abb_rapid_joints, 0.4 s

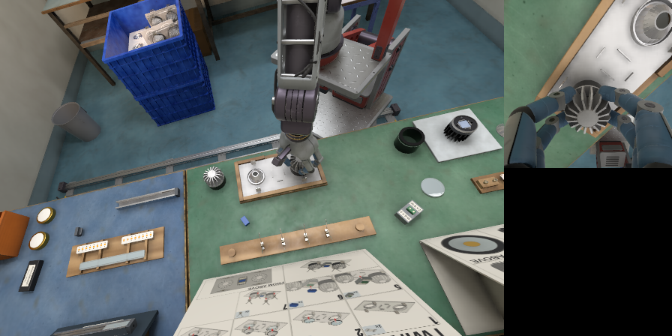R joints -29 31 126 2 24 116, 657 209 53, -3 0 -100, 2 -100 0, 28, tips 19 -22 144, 18 21 144, -18 29 146, -18 -30 146. Torso joints 412. Base. Camera 926 407 655, -25 -43 -87, -66 73 -17
MoveAbsJ [-28.6,30.8,126.1,1.9,24.5,115.8], vmax, fine, tool0;
g_MoveTo 27.9;
Set_thumb [18.6,-22.5,144.3];
Set_index [18.4,21.4,144.0];
Set_middle [-18.4,28.9,145.8];
Set_ring [-18.4,-29.6,145.8];
Set_torso [411.5];
Set_base [0.0,0.0,0.0];

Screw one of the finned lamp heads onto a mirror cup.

MoveAbsJ [-27.9,30.5,127.3,3.9,22.8,153.5], vmax, fine, tool0;
g_MoveTo 13.2;
Set_thumb [18.6,1.6,133.3];
Set_index [17.4,-13.6,127.0];
Set_middle [-19.4,-18.1,119.9];
Set_ring [-19.4,17.5,120.8];
Set_base [-0.1,0.1,0.0];
